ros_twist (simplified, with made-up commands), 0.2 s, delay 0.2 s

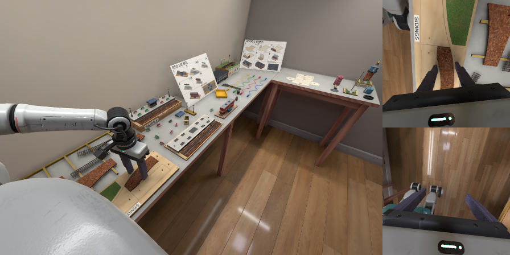R 345 -274 376, 0 0 -100, 0 -100 0, 128. L 302 441 28, 0 1 -100, -25 97 1, 57. Base. Head 37 39. Camera 138 52 554, 62 47 -63, 60 -80 0

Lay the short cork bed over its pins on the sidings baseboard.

right_twist: {linear: {x: 0.000, y: 0.000, z: 0.000}, angular: {x: 0.00, y: 0.00, z: 0.00}}
right_gripper: {position: 0.128}
left_twist: {linear: {x: 0.033, y: 0.058, z: 0.070}, angular: {x: 0.00, y: -0.01, z: 1.05}}
left_gripper: {position: 0.056}
cmd_vel: {linear: {x: 0.000, y: 0.000}, angular: {z: 0.00}}
head: {pan: 0.00, tilt: 0.00}
